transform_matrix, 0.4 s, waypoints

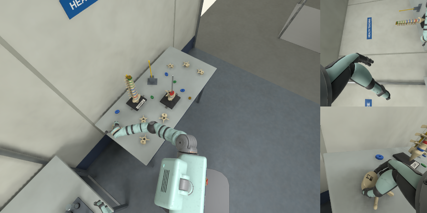R 697 -372 723, 42 4 -91, 11 -99 0, 29, tips 13 10 105, 13 66 105, 5 37 56. L 382 162 1367, 83 -5 -56, -23 88 -42, 81, tips 13 10 103, 18 -89 104, 3 -90 105. Base. Camera 161 36 2056, 12 -45 -89, -98 -19 -4
right matrix: 0.901 0.107 0.421 0.697 0.097 -0.994 0.044 -0.372 0.424 0.001 -0.906 0.723; gripper: 0.029; thumb: 0.013 0.010 0.105; index: 0.013 0.066 0.105; middle: 0.005 0.037 0.056
left matrix: -0.514 -0.230 0.826 0.382 -0.472 0.880 -0.049 0.162 -0.716 -0.415 -0.561 1.367; gripper: 0.081; thumb: 0.013 0.010 0.103; index: 0.018 -0.089 0.104; middle: 0.003 -0.090 0.105
base: 0.000 0.000 0.000

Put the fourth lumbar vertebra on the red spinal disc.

right matrix: 0.873 0.305 0.380 0.672 0.280 -0.952 0.122 -0.374 0.399 0.000 -0.917 0.792; gripper: 0.014; thumb: 0.014 0.027 0.102; index: 0.015 0.048 0.102; middle: 0.005 0.037 0.054
left matrix: -0.513 -0.230 0.827 0.382 -0.472 0.880 -0.048 0.162 -0.717 -0.415 -0.561 1.367
